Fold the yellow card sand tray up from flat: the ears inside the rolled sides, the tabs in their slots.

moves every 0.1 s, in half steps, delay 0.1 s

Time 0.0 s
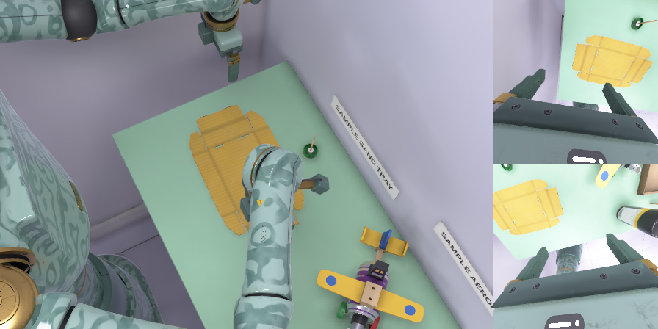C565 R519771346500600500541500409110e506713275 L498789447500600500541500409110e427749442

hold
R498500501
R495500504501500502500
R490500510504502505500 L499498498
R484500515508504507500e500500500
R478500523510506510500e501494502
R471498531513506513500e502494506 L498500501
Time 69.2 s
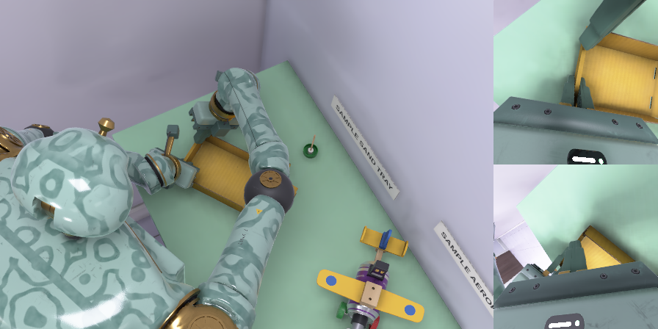C565 R485835421457590488586545526000e521767359 L477845408525585547588500452020e397815406

R506484495 L502480499497500500500
R523476487 L500452500489500506500e524508488
R539476479499498498510 L500430500477498513503e551520461
R542484476500494497506 L508440504470502517500e563516464
R539490479503490495500 L515464509467504516500e550466549
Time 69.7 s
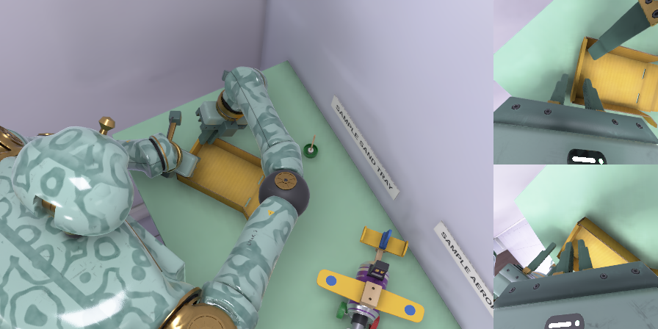C565 R492830417459590487586543527002e530764356 L478833408518592534588500452029e406818400

R535494479503488495500 L514478514465504518500e534426612
R538494477504484492507 L508482517470514520507e523422602
R548496467507474487500 L513490510477540519500e518444560
R558496458512466483506 L515498503484564515506e513460538
R561496458512462483500 L515504496492574512500e510468531
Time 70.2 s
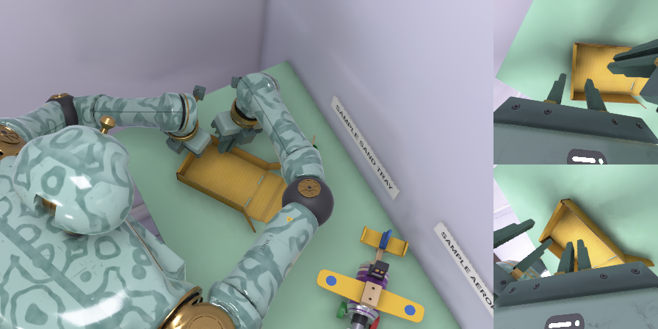C565 R504829409471595487583532546013e540760350 L481830411506599509572502430042e413803421

R562498462510460481507 L512506496495576509506e508468529
R564500471512460480500 L512506496498576507500e508476519
R567502481513460481508 L512506496498578507506e509488508
R568506499513464484500 L511508494499578506500e513496500
R571508517513468487508 L511508494498576504506e511494501
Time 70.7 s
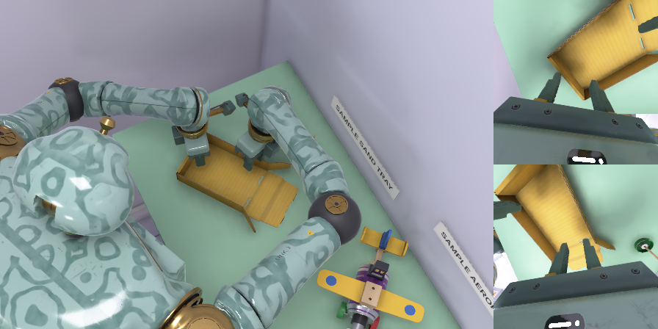C565 R519829403490599491566514574028e548757343 L484831410503600503516502401054e415797425

R566510531511472488500 L511508494498576504500e513498497
R557510536511476491504 L509506495499572506503e515506490
R544508532509482492500 L506504495499556506500e513500497
R532506520506488495500 L505502496500538503500e508490507
R513502510503494497500 L503500497500518500500
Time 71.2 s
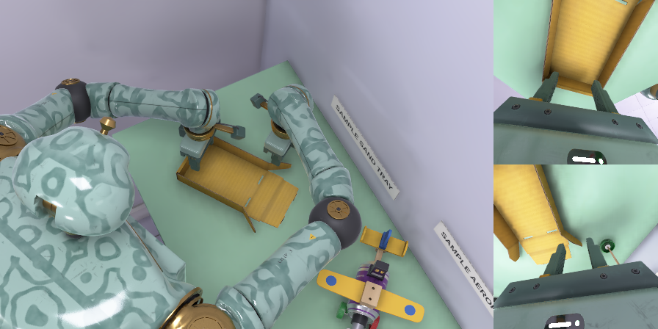C565 R535831410500600499548501588040e548761342 L487833409500600500455500411063e419796425

L499500498
hold
L499500498500500500500
hold
R500502503500500500460 L500506500
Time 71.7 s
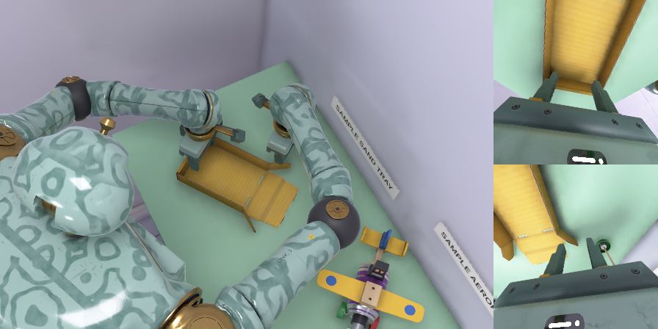C565 R536831411500600499548500588040e548761342 L487833409500600500452500412063e419796425

R498506510503500500500 L500522500
R497516513503498500500 L500538500
R498534507 L500550500500498500500
R500546503 L500548500
R500544500 L499534498
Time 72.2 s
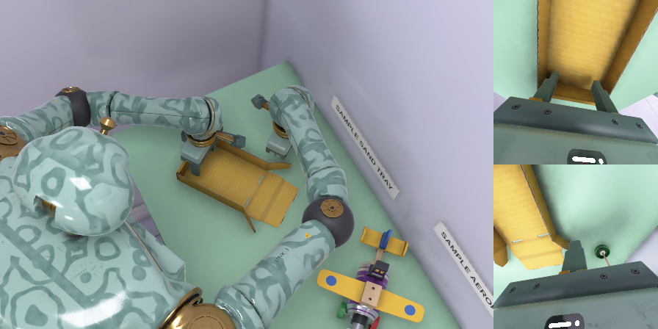C565 R536838413500600500547500588000e546765344 L487843409499600500453499412063e417802420

R503532487 L499520498
R508518455 L500512500
R510506436500500500520e549492450 L502510499
R498500447e538488461 L500510497
R483500473500500500532 L499510498
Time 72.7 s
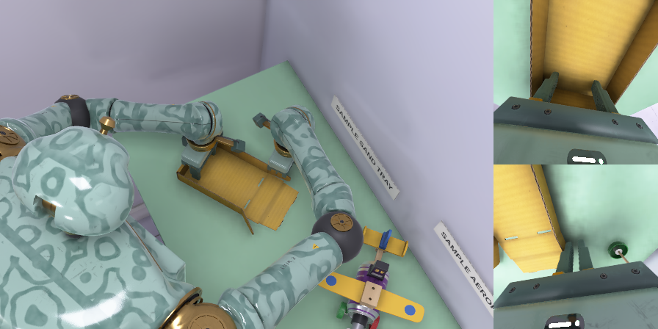C565 R536843403500600501547499588020e552766336 L487846409500600500453500412063e417804418

R471500496
R466500509498500501510
R461500516
R458500521500500500496
R456498522
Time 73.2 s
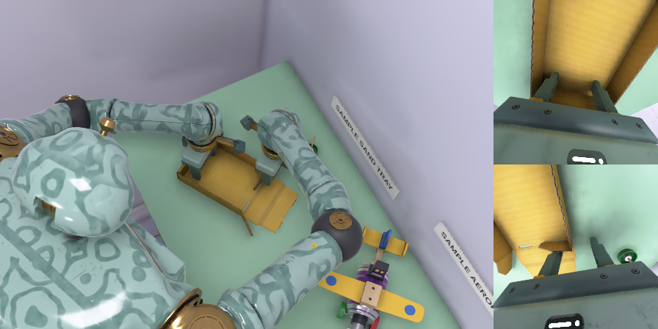C565 R527843405500600500547499588052e549767340 L487846409500600499453499412063e417804418

R464498519500500500479
R476500515
R485500510
hold
hold
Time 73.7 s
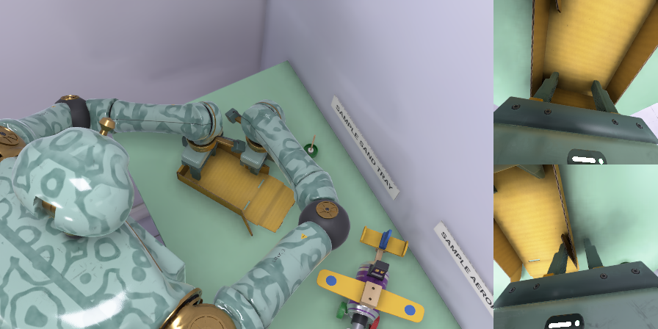C565 R521843408500600500547500588031e545767344 L487846409500600499453499412063e417804418

R500500500500500500491
hold
R500500500500500500496
R503498500
R503498500500500500527
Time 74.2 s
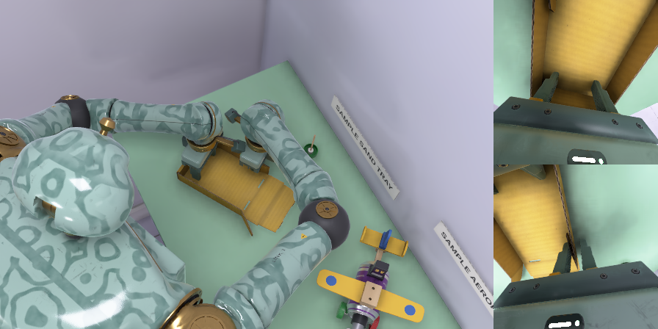C565 R521843408500600500547500588019e545767344 L487846409500600499453499412063e417804418

R507496497
R515494493500500500524 L497510500
R529486485
R542478476
R540464467
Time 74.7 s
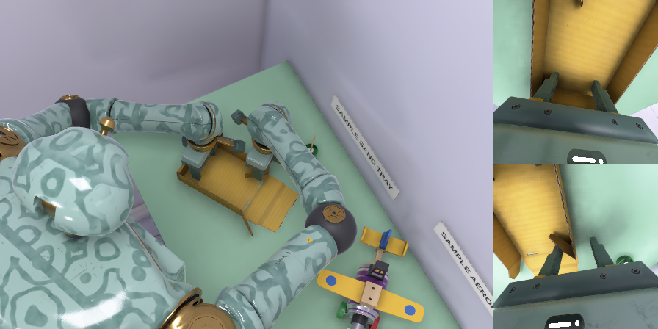C565 R527840405500600501547499588053e550765340 L487846409500600499453499412063e417804418

R531450459500500500460
R506456444
R479472427498500501460
R460488419498500501485
R453496420e522482467
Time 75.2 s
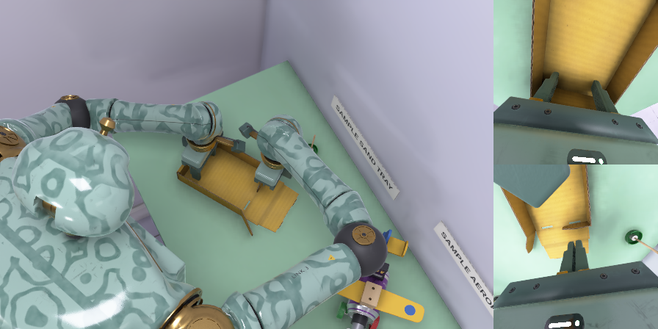C565 R526831388500600501547499588000e560758328 L487846409500600499453499412063e417804418

R449502421
R445506423
R448520429
R455538441
R471552461
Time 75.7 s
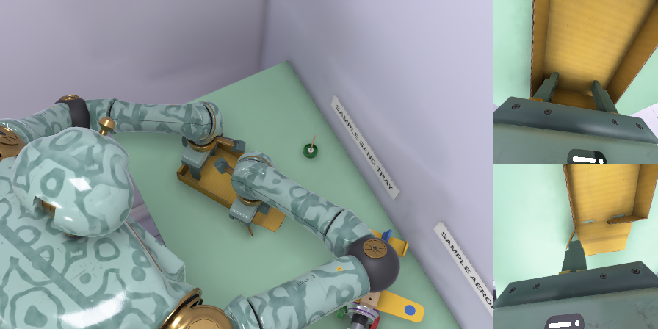C565 R514834371500600501547499588000e563757323 L487846409500600499453499412063e417804418

R487552484
R496542495
R497538497
hold
R501504502
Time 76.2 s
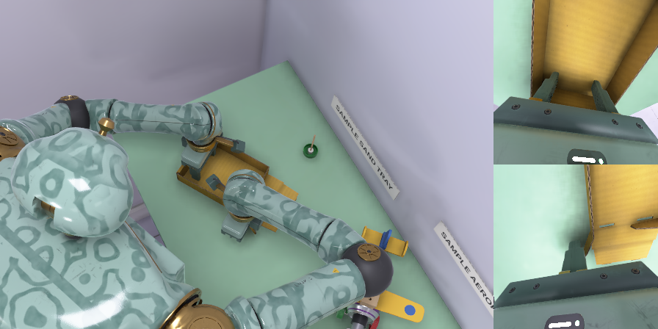C565 R511843368501600501547499588000e562764323 L487846409500600499453499412063e417804418

hold
R504498502
R529500513
R554500523500500500520
R548500528
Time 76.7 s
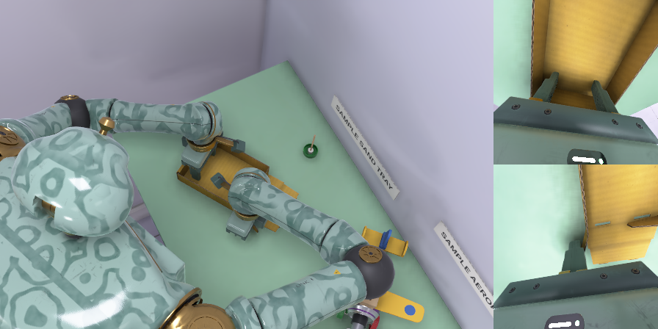C565 R517843370500600500547500588001e563764320 L487846409500600499453499412063e417804418

R524500530500500500540
R494500528500500500523
R479500525500500500511
R466500522
R459500523500500500496
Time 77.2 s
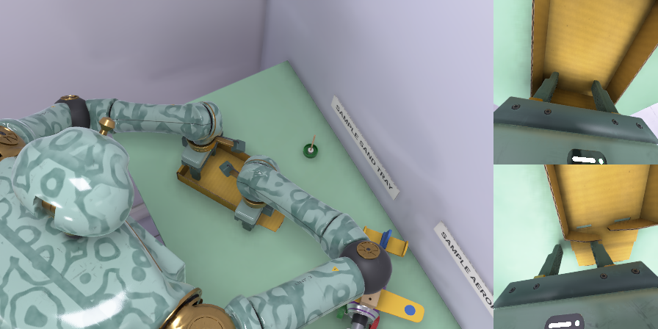C565 R517843376500600500547500588053e561764324 L487846409500600499453499412063e417804418

R456500522
R461498521502500499483
R470498517
R479500509500500500491
hold
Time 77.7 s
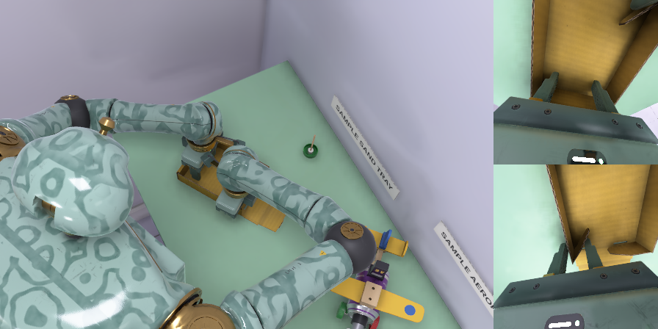C565 R508843381501600501547499588023e555765333 L487846409500600499453499412063e417804418

R498500501501500502496
hold
R503498500500500500527
R507496497
R517492492500500500524
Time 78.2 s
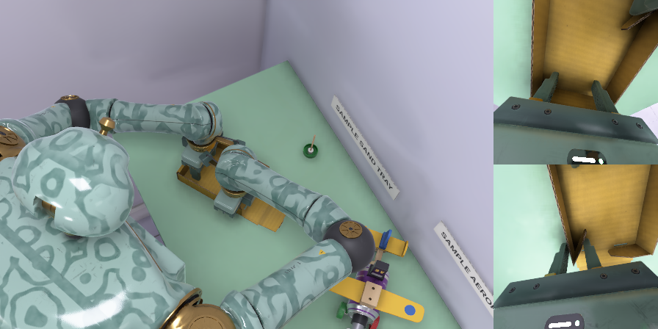C565 R508842381500600501547499588046e555764333 L487846409500600499453499412063e417804418

R531486485
R546478481
R552462488
R548450499500504500500
R539464507498524501500
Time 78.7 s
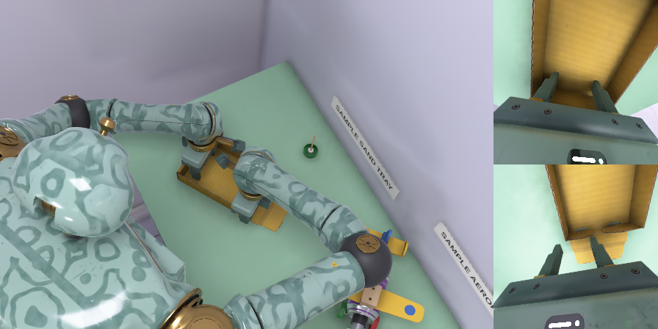C565 R519834378500600501548499588053e562758324 L487846409500600499453499412063e417804418

R529490507497548503496
R528506509497566503500
R526510510498574504493
R528512509498578504500
R528510509500578503500
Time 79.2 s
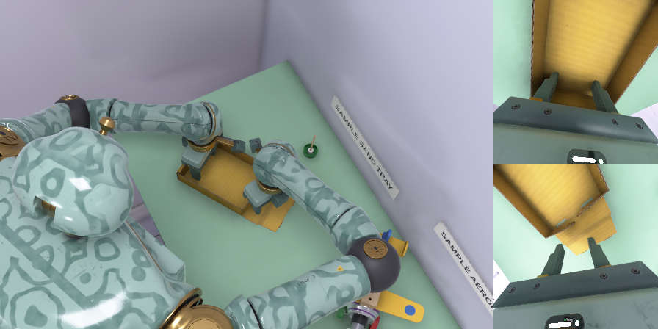C565 R526835380497600500588503547046e563757322 L487846409500600499453499412063e417804418

R528510509500578503500
R528510509499578506495
R528510509499578506500
R528508509500578503500
R523508510500566503500
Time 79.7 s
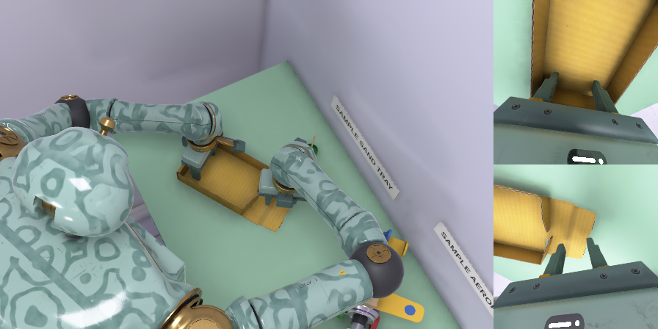C565 R533837382494600503597506477041e564756320 L487846409500600499453499412063e417804418

R519508508500552503500
R511522504500532503500
R504536502
R498534501
R498522501
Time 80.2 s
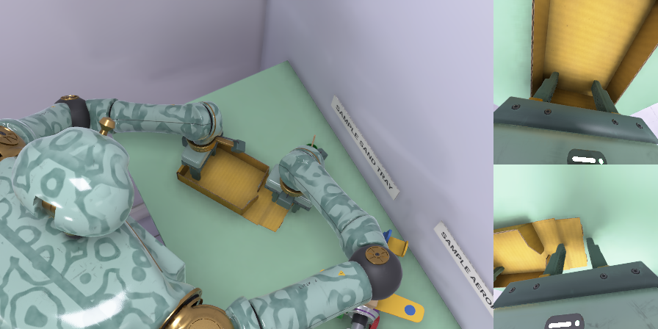C565 R536843383493600504588508453041e564759320 L487846409500600499453499412063e417804418

R500516500
R500512500
R500508500
hold
hold
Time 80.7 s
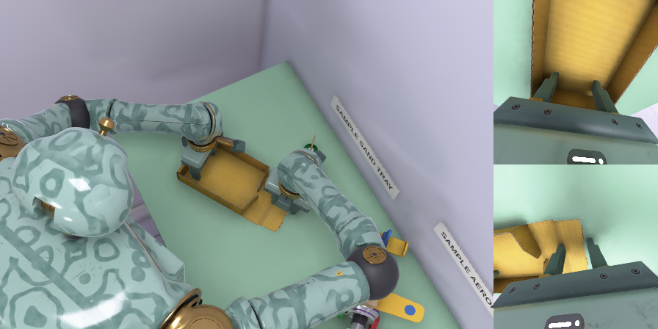C565 R536845383494600504588507453040e563761321 L487846409500600499453499412063e417804418

R495506494500504500500 L498514501
R488504489501508502500 L498518501
R485504491500508503500
R487504497
R488504502
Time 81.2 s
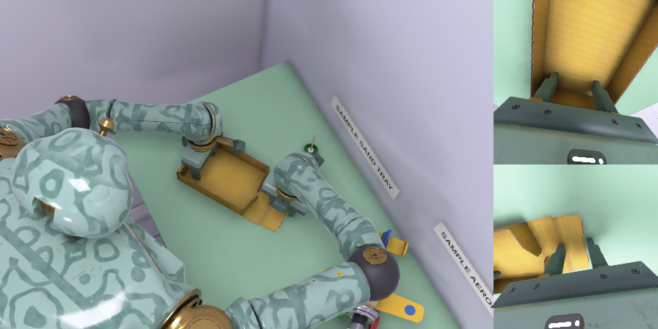C565 R535845382495600504586506449041e563760320 L487846409500600499453499412063e417804418

R488504504500500503497
R488504504
R489504506
R489502506
R489498506
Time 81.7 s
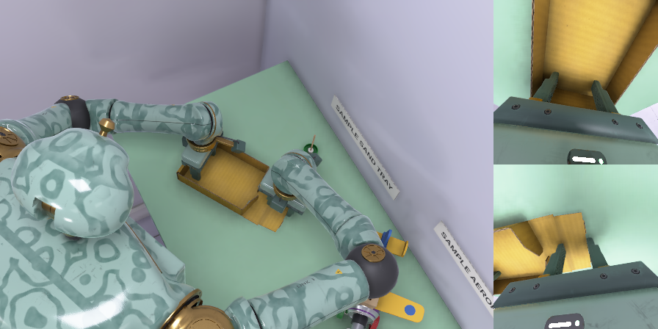C565 R534845382496600503586505449041e563760322 L487846409500600499453499412063e417804418

R489496506
R489492506
R491488505
R489484506
R488482507
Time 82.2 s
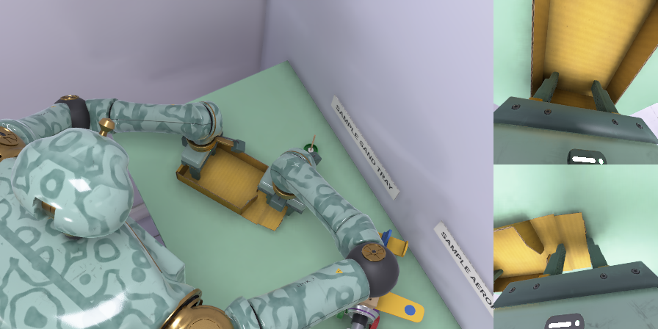C565 R533843382495600503586506449041e563759322 L487846409499600500453499412063e417804418

R486480509
R482478509
R480480511
R480484511
R480490511503500503489
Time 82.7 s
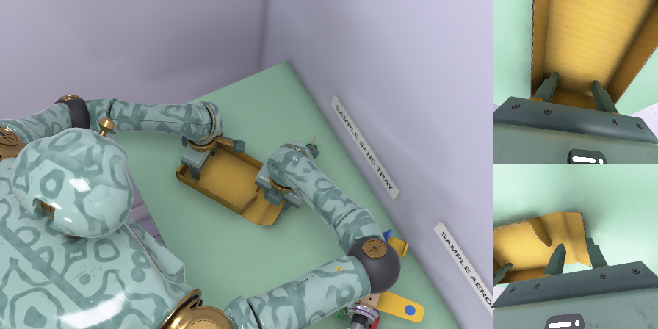C565 R530838384495600504586506449040e563756323 L487846409499600499453499412063e417804418

R482494509
R486498509500500503500
R483504508
R482506509
R483506508
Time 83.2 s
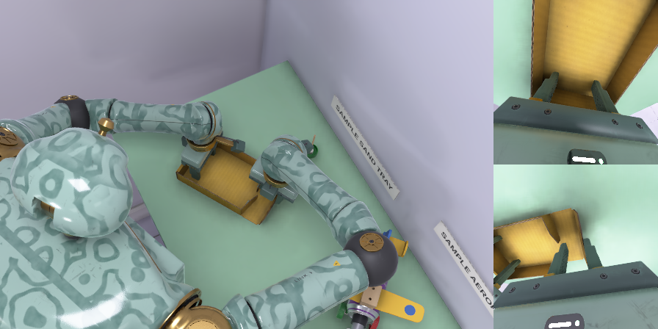C565 R527836386495600504586506449030e561755326 L487846409500600499453499412063e417804418

R491508505
R511502494501500504500
R530498480502500506500
R544496472503500507500
R549498468505500509470
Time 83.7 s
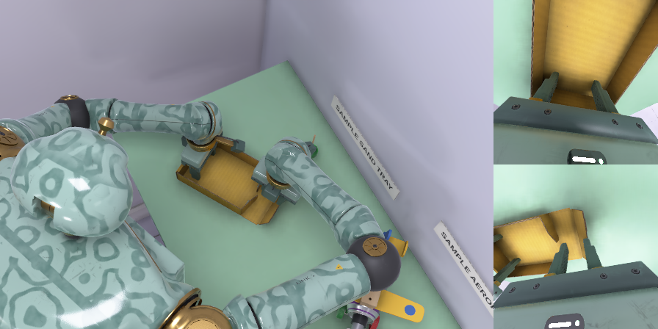C565 R531835383492600505585510449030e564755320 L487846409500600499453499412063e417804418

R547508462511500517500
R544520459515500524500
R528530467514500527500
R508534481513498526500
R495534491512500521500
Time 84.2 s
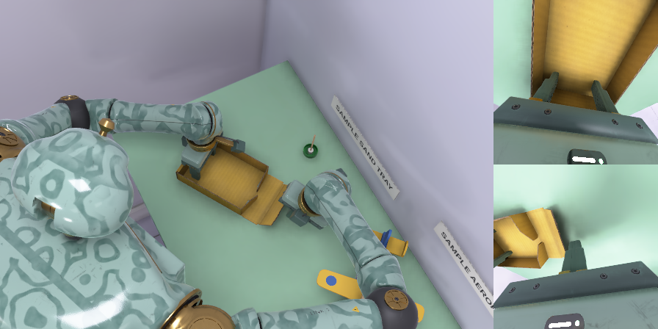C565 R539840374472595517581532452000e569762300 L487846409500600499453499412063e417804418

R495530497510500515500
R497518500505500509500
hold
R501500502501500502500
hold
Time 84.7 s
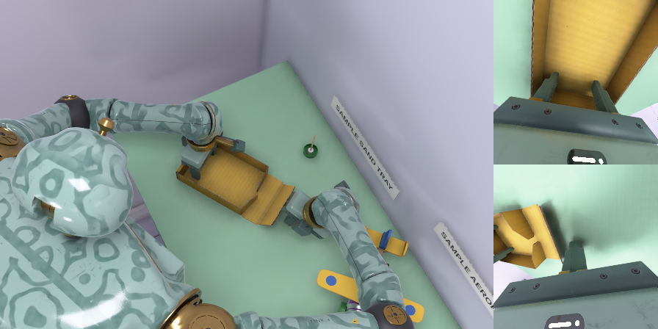C565 R538844374465591521579541454000e569766297 L487846409500600499453499412063e417804418

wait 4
R500502503
hold
hold
hold
R494502505501500502500
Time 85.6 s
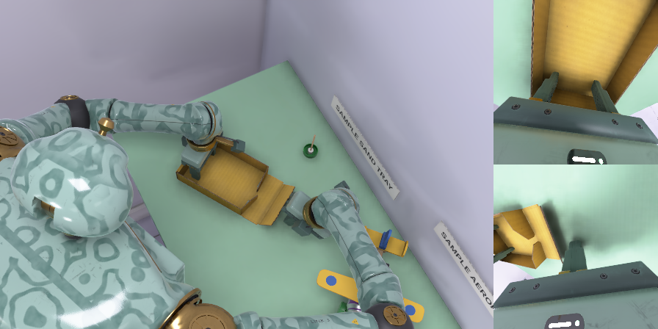C565 R538844374465591522579541454000e568767297 L487846409500600499453499412063e417804418

R485502510501502504500
R480500514503502507500
R479496515506500511500
R480492514509500514500
R480488514508500517500
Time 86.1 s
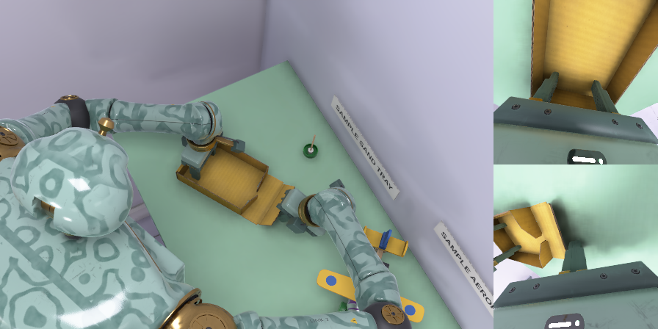C565 R533844376460588525576547455000e568768298 L487846409500600499453499412063e417804418

R473490517509500518500e498508501
R466494522509500518500
R470494520510500515500
R477492516510500515513
R480486514511500520500
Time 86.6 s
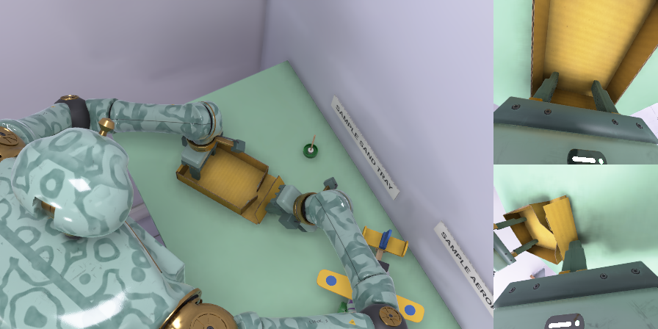C565 R526841381446578533567563460013e567772298 L487846409500600499453499412063e417804418

R480482514512500521506
R477478516511500520500
R471478518508500517506
R466486522
R465494521499500498503
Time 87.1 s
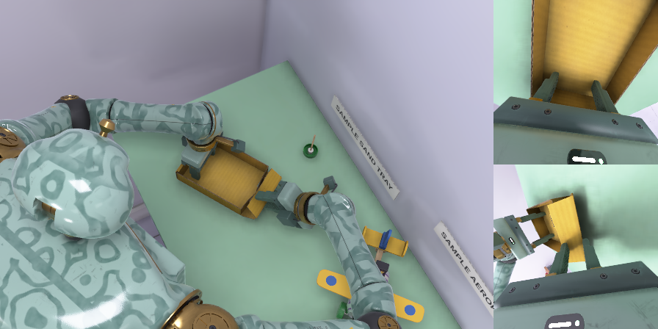C565 R522835383437567539558574466026e566775296 L487846409499600500453499412063e417804418

R464500522497500493500
R465508521494500489505
R471516518494500489500
R477522513495500491500
R486524509
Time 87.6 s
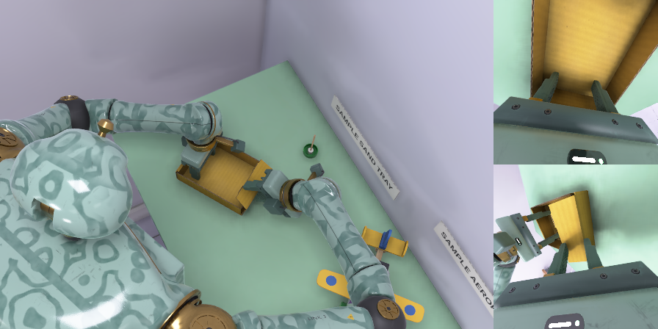C565 R515832387442573536563568463030e567770303 L487846409500600500453499412063e417804418

hold
hold
hold
R507514497496500495497
R517504492495500494485
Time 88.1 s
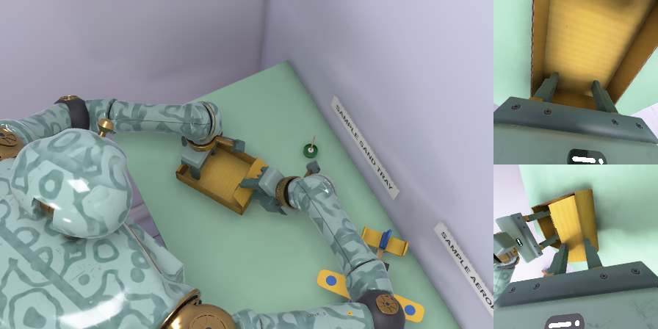C565 R515832388442573536563568463032e567770303 L487846409500600500453499412063e417804418

R534496485495500491500
R551500474496500488485
R556514470493500485500
R553528473490500485500
R539538481491500486500
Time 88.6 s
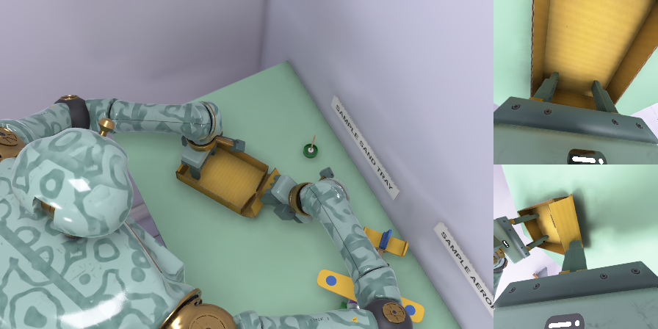C565 R525834381450581531569559459000e568767299 L487846409500600499453499412063e417804418

R522546490494500489500
R506540498e496508511
R495530504
R484512513503500507500
R474500516509500514500
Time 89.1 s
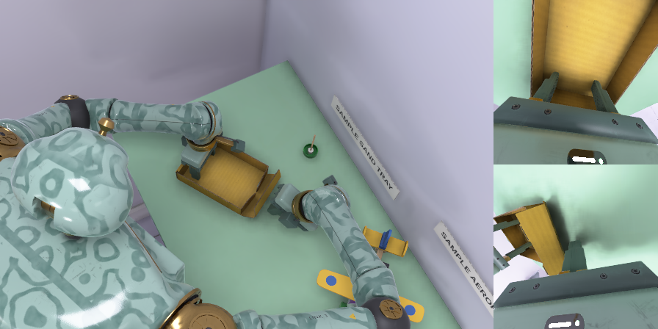C565 R527843380453583529572555457000e567770300 L487846409500600499453499412063e417804418

R479492515511500517500 L500518497
R485490510511500520513
R488486510512500521500
R483482511511500520518
R485478510508500517500
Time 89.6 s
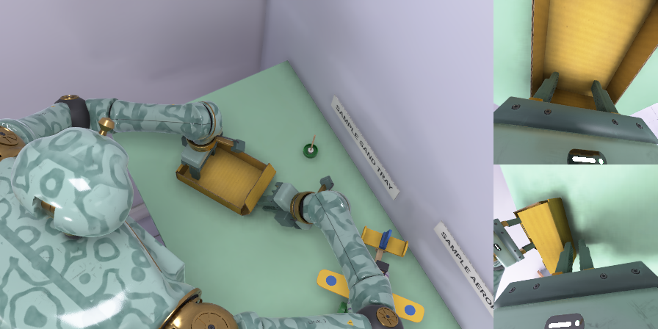C565 R522840383440571537561570464018e566775298 L487846409499600500453499412063e417804418

R486476509506500511508
R483478511503500503500
R480488514496500495504
R480494514494500492500
R483496514497500493505
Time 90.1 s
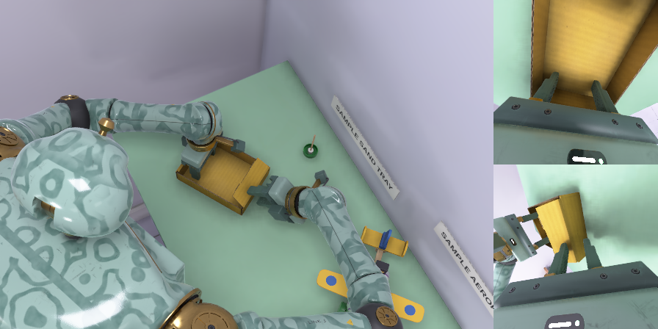C565 R517835386439570537560571464029e566773300 L487846409500600500453499412063e417804418

R485498510497500493500
R486500509497500493500
R492500506496500495500
hold
hold
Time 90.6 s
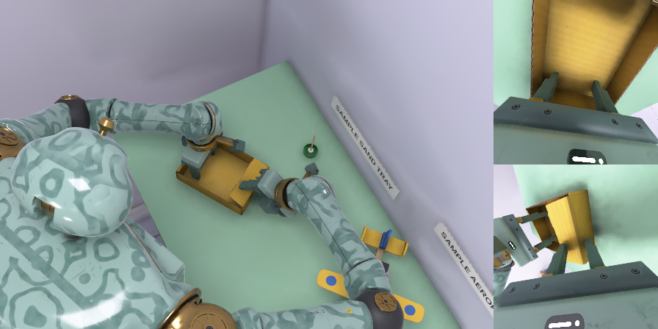C565 R514835388443574535564567462035e566771304 L487846409500600500453499412063e417804418

hold
R501504502497504484500
R501506502494508467500
R500506500495512455500
R502506499498514453496
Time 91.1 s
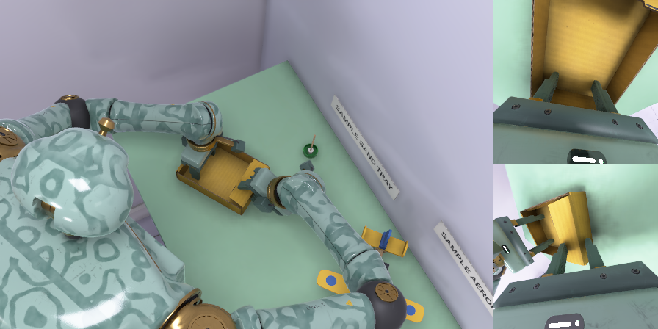C565 R514836388460585535574552457035e567764309 L487846409500600499453499412063e417804418

R503504500500512449500
R503504500503512446496
R501506502506510444500
R501508502510508446500
R503512500514506450500e465510562
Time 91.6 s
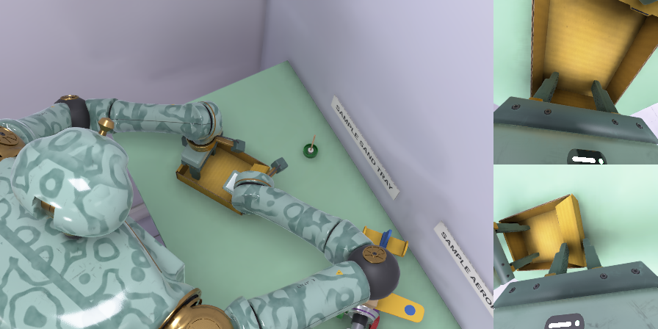C565 R514837388508591540585514450028e562760324 L487846409500600499453499412063e417804418

R502516499514504457497
R503518500510502474500
R504520499504502492497
R506518498
R506514498500500500477
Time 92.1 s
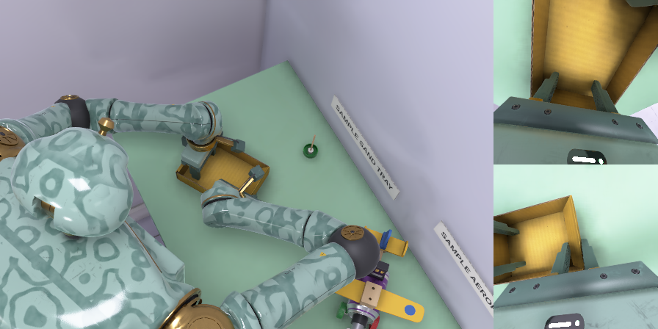C565 R515841387527584546586500448023e557764331 L487846409500600500453499412063e417804418

R504508499
R500508503
R497508503
R500508503
hold
hold
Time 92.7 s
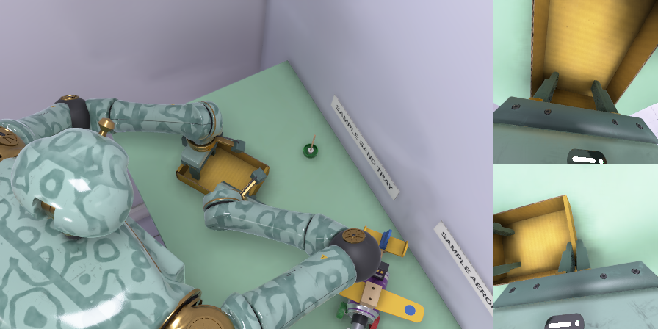C565 R516841386528584546586499448006e557765330 L487846409500600500453499412063e417804418

hold
L500506497
L502490499500500500460e502500499
L510466502494496499460
R500508500 L522446508490490500460
L534450511483476504481
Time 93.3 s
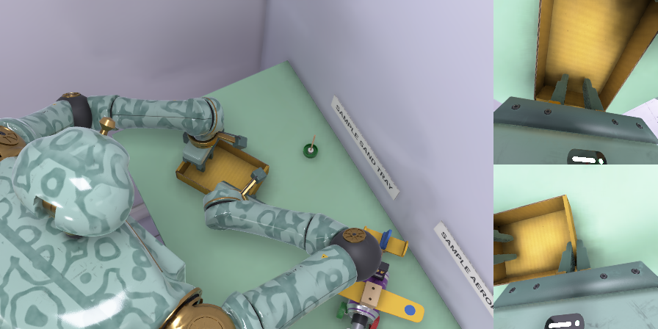C565 R516841387528584547586500449006e557765329 L488842409499600497455497411019e418803419

L546464509477464506487
L553474506475456507500
L558476499474456506495
L565480488473456504500
L572484478473456501500e554490474
